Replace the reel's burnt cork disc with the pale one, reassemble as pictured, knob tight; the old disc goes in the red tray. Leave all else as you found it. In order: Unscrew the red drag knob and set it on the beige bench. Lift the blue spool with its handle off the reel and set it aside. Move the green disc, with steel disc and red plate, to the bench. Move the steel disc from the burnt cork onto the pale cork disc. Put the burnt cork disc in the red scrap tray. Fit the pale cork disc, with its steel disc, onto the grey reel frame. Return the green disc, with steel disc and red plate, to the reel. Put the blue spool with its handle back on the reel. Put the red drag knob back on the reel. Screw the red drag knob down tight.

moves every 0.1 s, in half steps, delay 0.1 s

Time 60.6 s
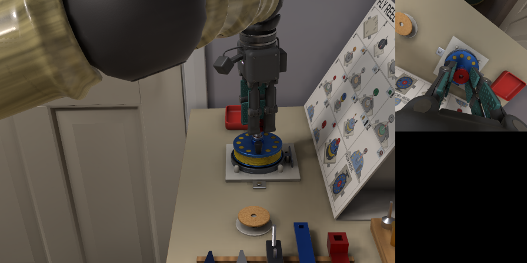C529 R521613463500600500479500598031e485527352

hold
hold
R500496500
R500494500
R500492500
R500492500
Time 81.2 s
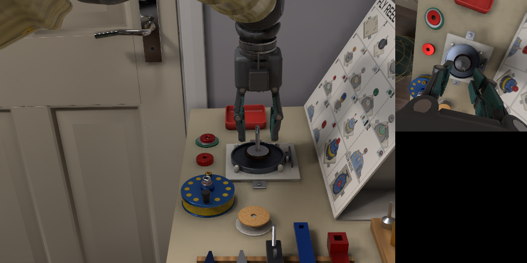C529 R521615460500600500600500493046e479512356

hold
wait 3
R500514500
R500532500
R500544500
R500546500
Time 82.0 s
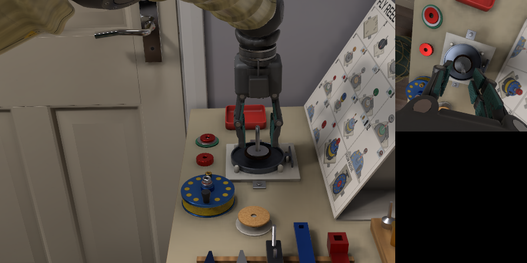C529 R521619460500600500600500493046e479513357

R500538500e509524505
R500522500
R498510499500500500500
R498502499
R500502500500500500490
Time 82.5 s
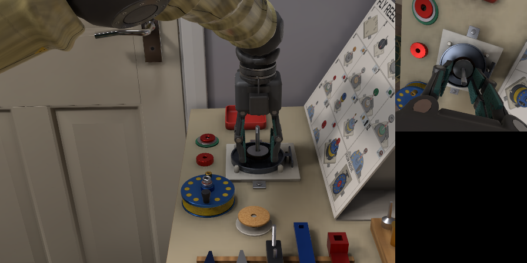C529 R521626460500600500600500493046e481518358

R500502500500500500490
R500502500500500500490
hold
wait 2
R500486500500500500507
R500468500
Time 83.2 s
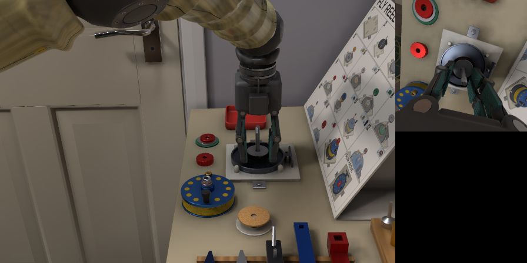C529 R521626460500600500600500493041e481518358

R498456499
R498452499
R500452500e494480494
R500452500e494484492
R499454496e493482489
